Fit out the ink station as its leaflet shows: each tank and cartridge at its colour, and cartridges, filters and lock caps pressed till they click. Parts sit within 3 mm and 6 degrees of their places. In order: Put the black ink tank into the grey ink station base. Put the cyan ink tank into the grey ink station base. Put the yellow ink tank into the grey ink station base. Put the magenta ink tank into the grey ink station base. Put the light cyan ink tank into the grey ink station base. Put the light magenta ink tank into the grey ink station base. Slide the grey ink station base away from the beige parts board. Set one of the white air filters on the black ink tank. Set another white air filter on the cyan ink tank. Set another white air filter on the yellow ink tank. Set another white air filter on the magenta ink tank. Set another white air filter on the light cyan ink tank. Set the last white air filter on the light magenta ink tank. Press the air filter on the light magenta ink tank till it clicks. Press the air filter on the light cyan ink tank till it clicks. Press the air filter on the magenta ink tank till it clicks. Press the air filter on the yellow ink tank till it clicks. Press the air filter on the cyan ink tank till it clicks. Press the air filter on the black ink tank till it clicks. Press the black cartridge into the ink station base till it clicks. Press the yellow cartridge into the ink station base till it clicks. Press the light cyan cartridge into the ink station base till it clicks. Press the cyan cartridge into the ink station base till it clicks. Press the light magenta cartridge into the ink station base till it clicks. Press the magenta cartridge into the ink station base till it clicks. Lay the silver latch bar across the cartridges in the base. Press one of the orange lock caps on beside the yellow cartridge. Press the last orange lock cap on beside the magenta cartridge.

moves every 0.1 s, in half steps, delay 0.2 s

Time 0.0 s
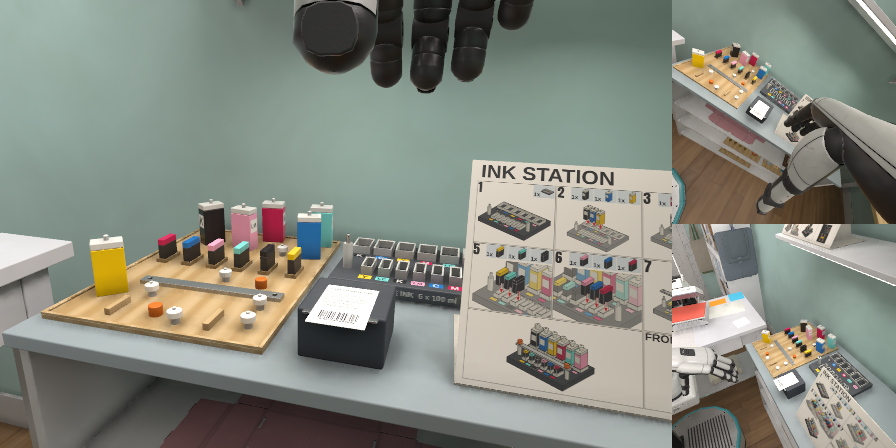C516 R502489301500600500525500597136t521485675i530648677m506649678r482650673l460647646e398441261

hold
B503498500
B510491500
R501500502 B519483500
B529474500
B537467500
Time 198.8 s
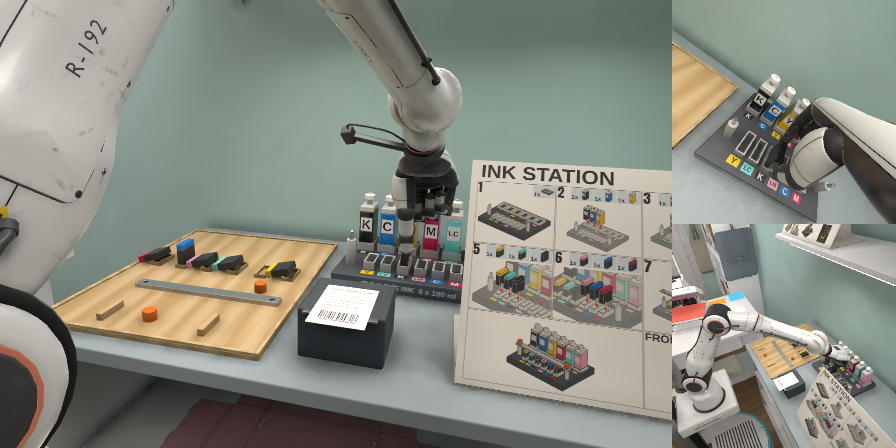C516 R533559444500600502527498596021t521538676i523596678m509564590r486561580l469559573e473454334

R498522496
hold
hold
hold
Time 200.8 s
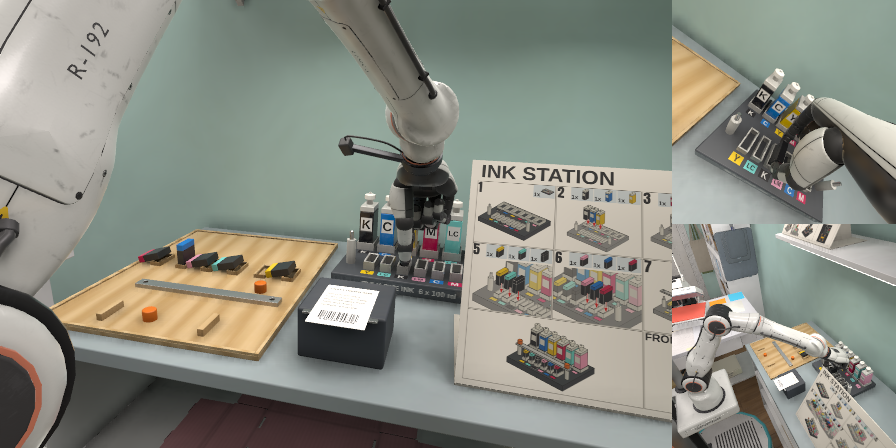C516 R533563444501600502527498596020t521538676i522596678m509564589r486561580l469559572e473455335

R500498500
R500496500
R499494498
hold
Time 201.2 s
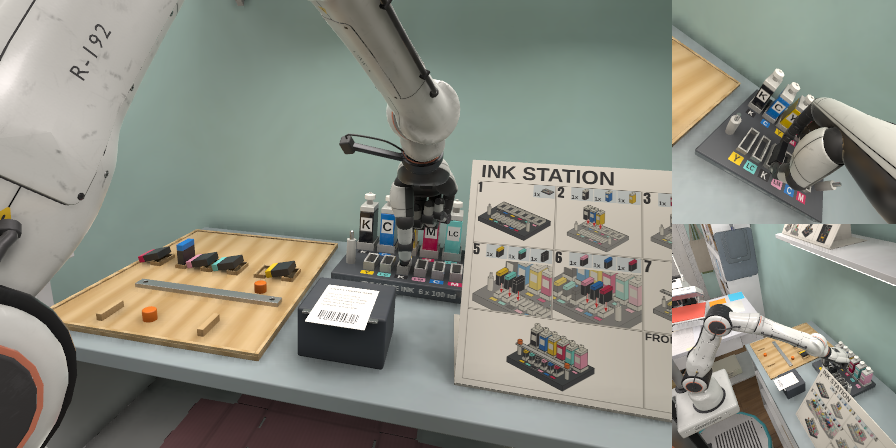C516 R533563444500600501527499596021t521538676i522596678m509564589r486561580l469559572e473455335

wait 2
R499498498t502521494i503479494
Rt500499500i500499500
Ri500501500
Rt500499500i500501500
R499500498t500499500i500502500
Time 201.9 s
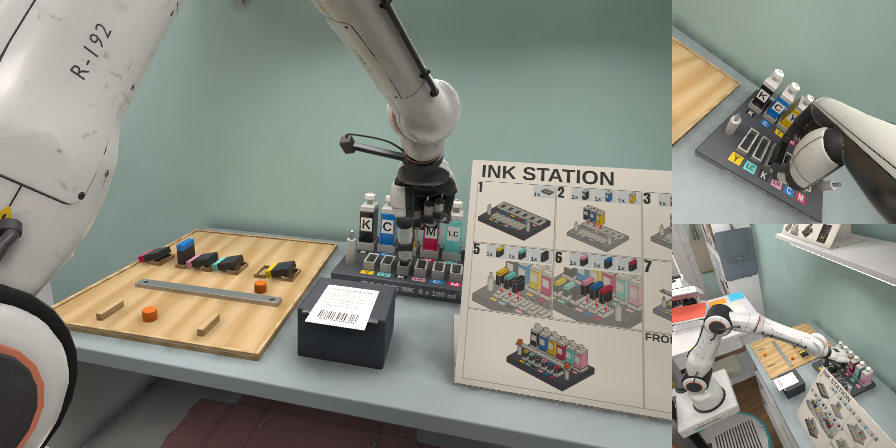C516 R533563444500600501527499596024t521535677i522598678m509564589r486561580l469559572e473455335

R497496499t500498500i500502500
R491472500499500498500t500491500i500509500m500499506r500499502l501498504
R480446501497500495500t501490500m500498510r500497509
R460444500495498485500t501493500i500504500m500498511r500499507l501498508
R440458501493498477500t500498500m499500508r500499504l501499506
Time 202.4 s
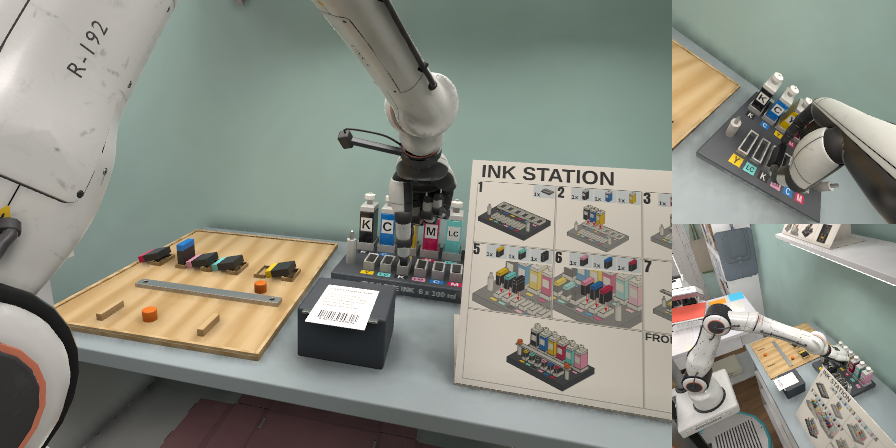C516 R531557445502600501527499596035t521528677i522606678m509562595r486559583l469557575e471453333

R429472502491498473500t500501500m499500506r500500503
R431480501491498473500l500500502
R434486502492498475500r500500503l500500503
R434488502492498475500r500500503
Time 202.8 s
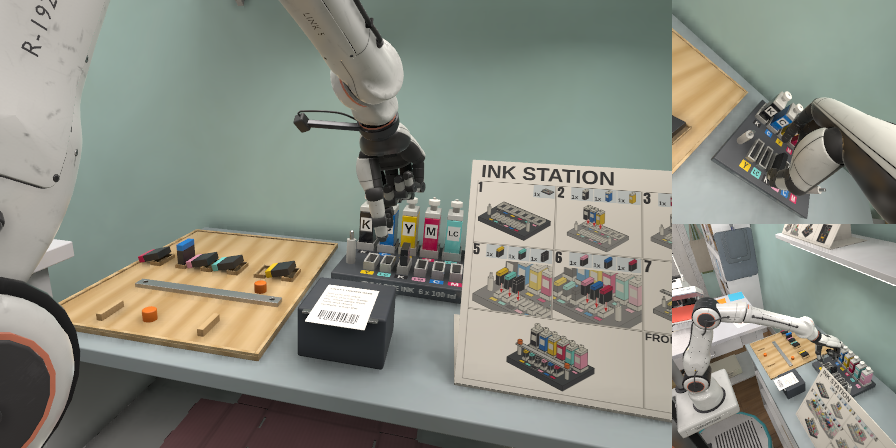C516 R520551445517598496526499596036t521526677i522606678m508562604r486558588l470556581e463449329

R434492502492498475500r500500503
R432496503492498475500l501499501
R427510501491498473500m500500501r500499502
R422524501491498469500
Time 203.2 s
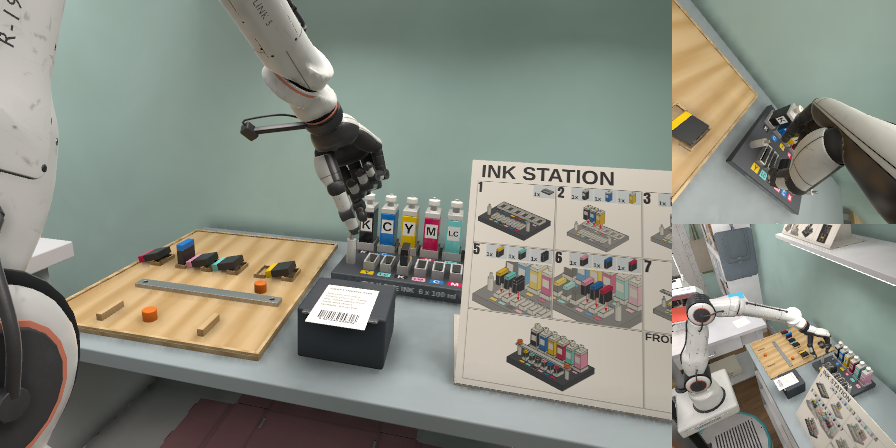C516 R506548445538592490525500597036t522527677i522606678m508561605r486558592l469556584e453447327

R416540502489496465500
R413548501489496465500
R411554502489498465500m500501500
R419550503490498467500
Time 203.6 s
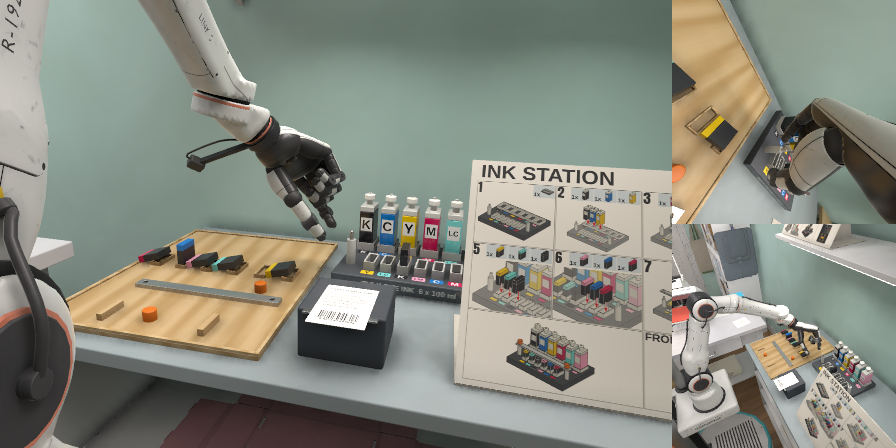C516 R489555446559579485524501597036t522527677i522606678m508561605r486557593l470555584e445449333

R428546500492498471500
R444538499493498477500
R465530498495498485500
R483524497
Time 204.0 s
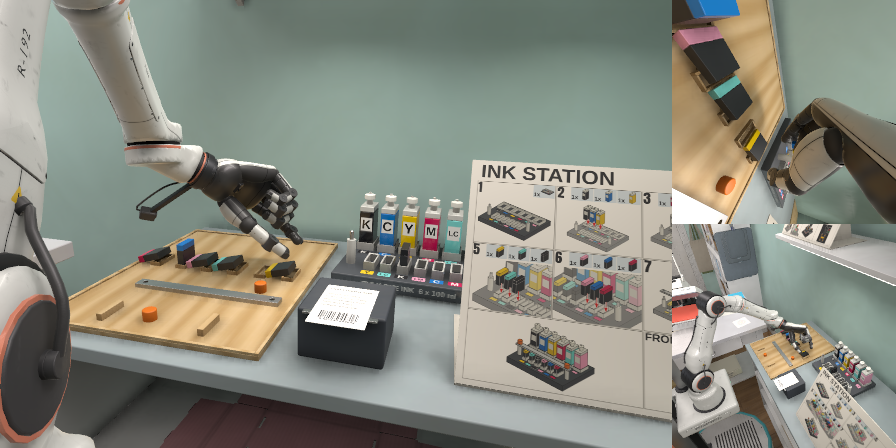C516 R474564447575564482523501597036t522527677i522606678m508562605r486557593l470555584e436456345

R495512498499500498500
R501502497
hold
hold
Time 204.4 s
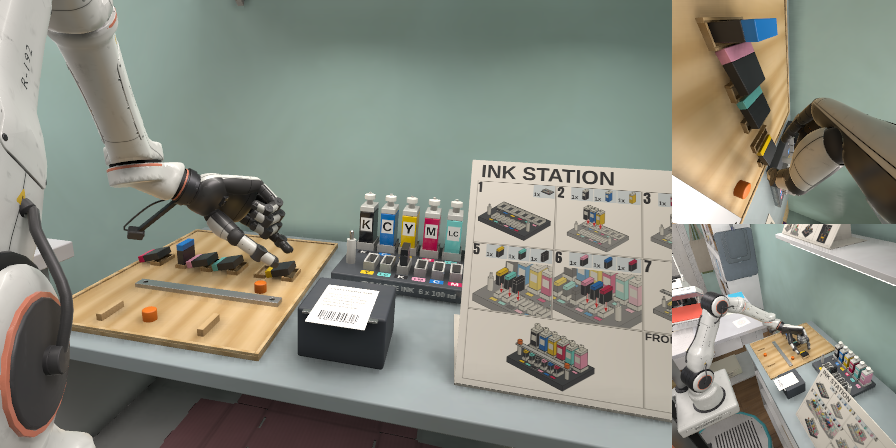C516 R471567447577561481523501597036t522527677i522606678m508562605r486557593l470555584e434458348

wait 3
R503498496
hold
R504498498
hold
hold
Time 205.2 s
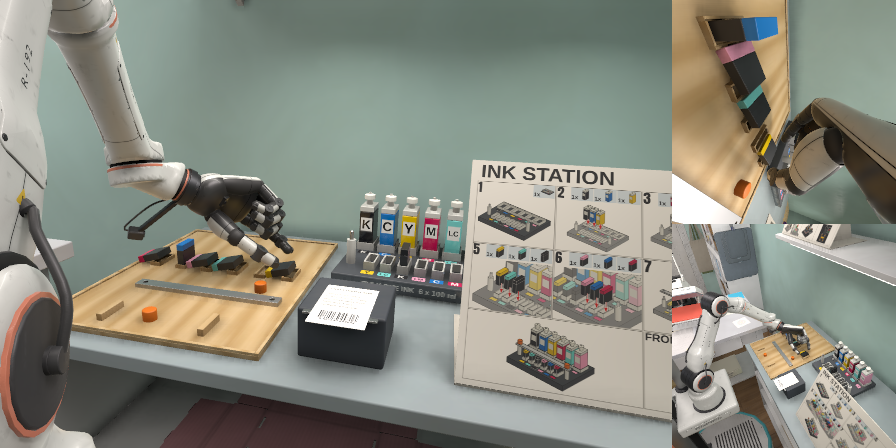C516 R472567447577561481523502597036t522527677i522606678m508562605r486557593l470555584e434458348

R499508498502498499500
R497518499
R499522498
R501518497502500499500
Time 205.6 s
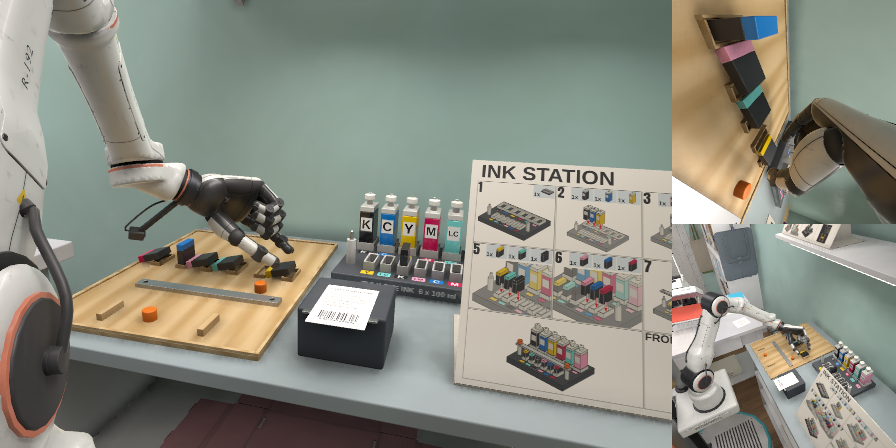C516 R472569447577561482522501598036t522527677i522606678m508562605r486557593l470555584e434459349

R501514497
R501512497
hold
hold
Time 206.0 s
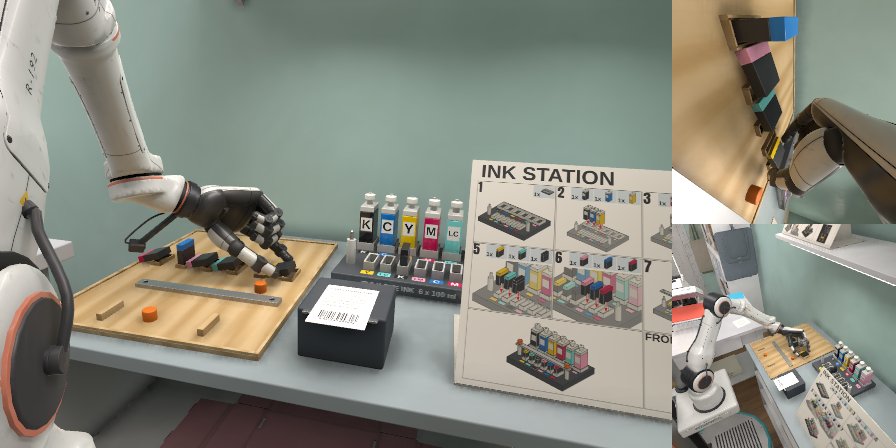C516 R471573447578560482522500598036t522527677i522606678m508562605r486557593l470555584e433460351

hold
Rt500505500i500495500
hold
Rt500505500i500495500
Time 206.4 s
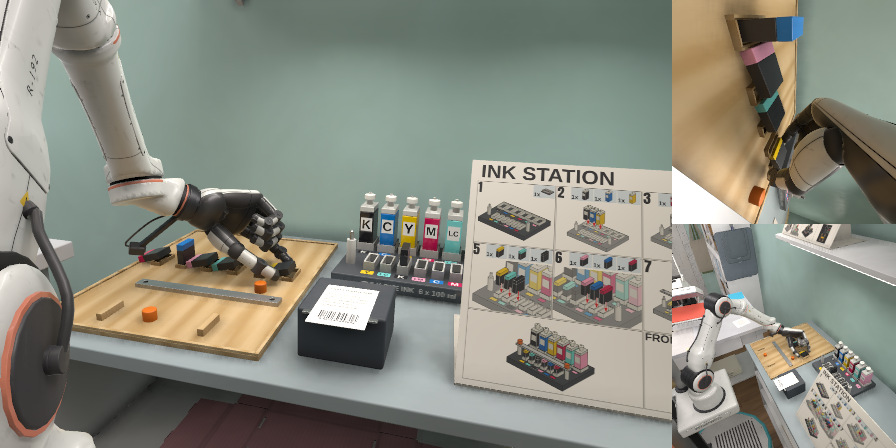C516 R471573447578560483522500598036t522527677i522606678m508562605r486557593l470555584e433460351

Rt499504500i499495500
Rt499504500i499495500
Rt500504500i500494500
Rt500504500i500494500
